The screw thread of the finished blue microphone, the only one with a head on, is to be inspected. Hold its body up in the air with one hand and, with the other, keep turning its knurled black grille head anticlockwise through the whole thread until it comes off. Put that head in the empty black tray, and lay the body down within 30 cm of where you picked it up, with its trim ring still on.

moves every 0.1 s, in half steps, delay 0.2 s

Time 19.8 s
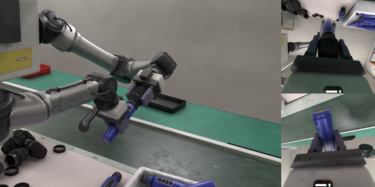C518 R490609498529587540419500559036e423568418 L502591515451555432581500441052e487592614

L500500500545452559500
L500500500555440574500
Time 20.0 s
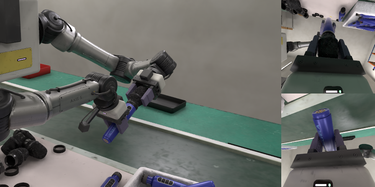C518 R490609498529587540419500558036e423568418 L502591515451554432583504444052e487592614

L500500500556436578500
L500500500556436578500
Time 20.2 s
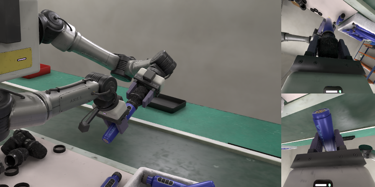C518 R490609498529587541419500558036e423568418 L502591515451555432586542472052e488590615

L500500500558438577500
L500500500558438577500e510474510
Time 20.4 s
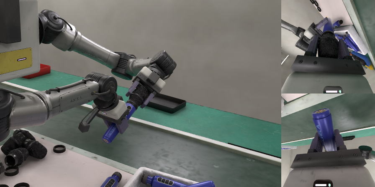C518 R490609498529586541419500558036e423568417 L502591515451554432573568502052e488588617

L500500500558438577500
L500500500558436577504
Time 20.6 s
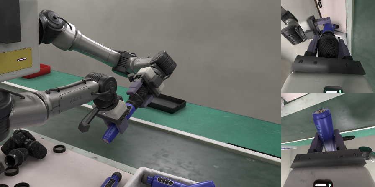C518 R490609498530586541419500558036e423568417 L502591515451555432555580524052e489587617

L500500500558436577500
L500502500558438577500
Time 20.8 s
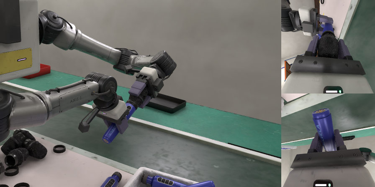C518 R490608498530586541419500558036e423569417 L502591515451555432514582555052e490583619

L500500500556438578500
L500500500558438577500
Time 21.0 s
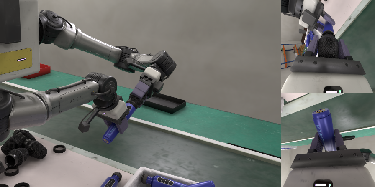C518 R490609498530586541419500558036e423569417 L502591515451554432478568570052e491581620

L498500500558438577500e507474507
L500500500558438577500
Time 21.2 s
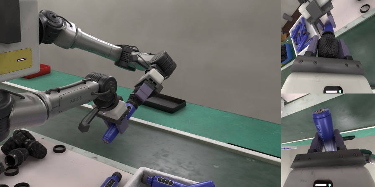C518 R490608498530586541419500559036e423569417 L502591515451554432446543572052e491579620

L500500500558438577500
L500500500556438578500
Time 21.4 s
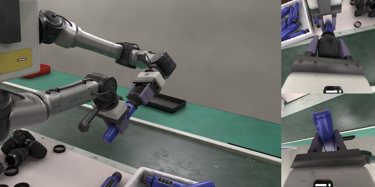C518 R490608498530586541419500559036e423568417 L502591515452555432423510563052e492576621

L500500500553442572500
L500500500534462547500
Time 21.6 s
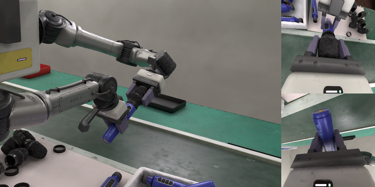C518 R490608498529587541419500559036e423568417 L502591515452555432413476542052e492574622

hold
L500500498501498504500
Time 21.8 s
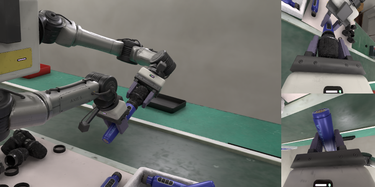C518 R490608498529587540419500559036e423568418 L502591515452555432414454523052e493572622

hold
hold
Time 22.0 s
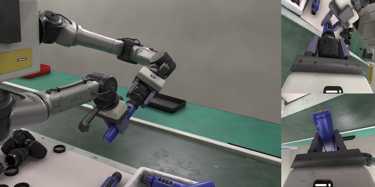C518 R490609498529587540419500559036e423568418 L502591515452555432415453522052e493572622

L500500500500500500511
hold
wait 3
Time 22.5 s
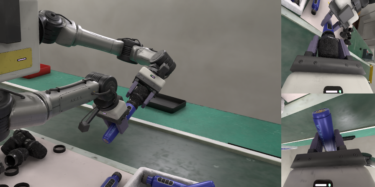C518 R490609498529587540419500559036e423568417 L502591515452555432415453522052e493572622

hold
hold
hold
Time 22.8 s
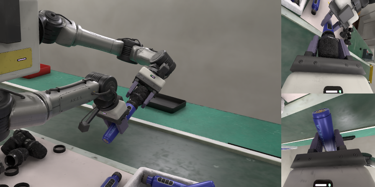C518 R490609498529587540419500559036e423568418 L502591515452555432415453522057e493573622

L500500500495504497500
L500500500476526470500e500502498
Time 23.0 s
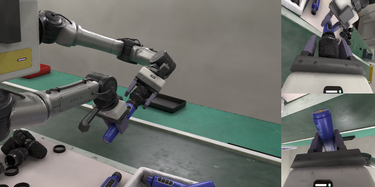C518 R490609498529587540419500558036e423568418 L502591515452555432415453522063e493573622

L500500500457550440500
L500498498446560424500
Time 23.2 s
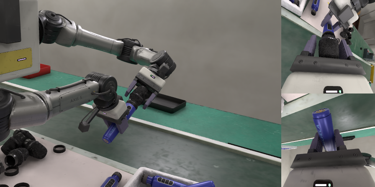C518 R490609498529587540419500558036e423568418 L502591515451554432414456526063e493573622

L500500498444562422500
L500500500442564423500
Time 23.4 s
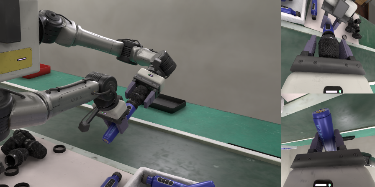C518 R490609498529587540419500558036e423568418 L502591515452555432416493554063e492575621

L500500500442564423500
L500500500444562422500
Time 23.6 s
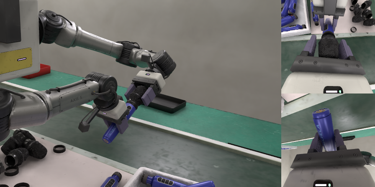C518 R490609498529587540419500558036e423568418 L502591515451555432434528570063e492577621

L500500500444562422500
L500500500444564422500
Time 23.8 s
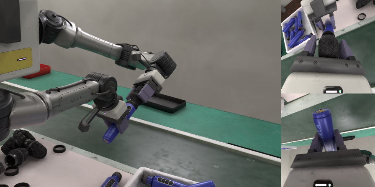C518 R490609498529587540419500558036e423568418 L502591515452555432463558573063e491580620

L500500500444564422500e497516492
L500500500444562422500
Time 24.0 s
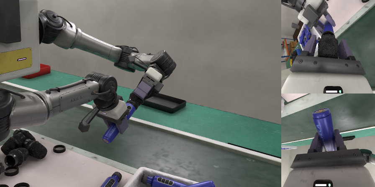C518 R490609498529587540419500558036e423568418 L502591515451555432498577564063e490582619

L500500500442562423500
L500500500442564423500
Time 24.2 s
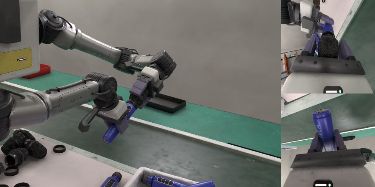C518 R490609498529587540419500558036e423568418 L502591515452555432534583544063e490584618

L500500498444564424500
L500500498444562422500
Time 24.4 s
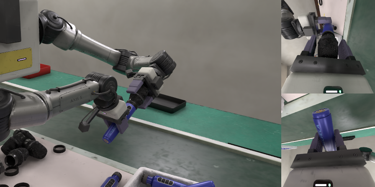C518 R490609498529587540419500558036e423568418 L502591515451554432563576515063e489587617

L500500500444562422500
L500500502444562422500e495516493
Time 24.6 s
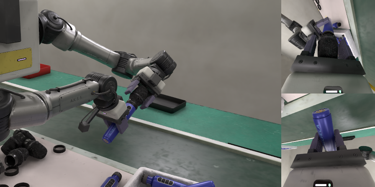C518 R490608498529587540419500558036e423568418 L502591515451555432582555485063e488589616

L500500500447558428500
L500500498466538453500
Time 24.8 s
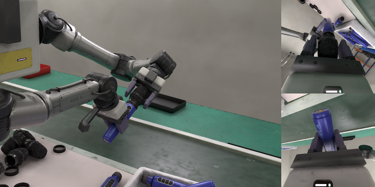C518 R490609498529587540419500558036e423568418 L502591515451555432587525458063e488591615

hold
hold
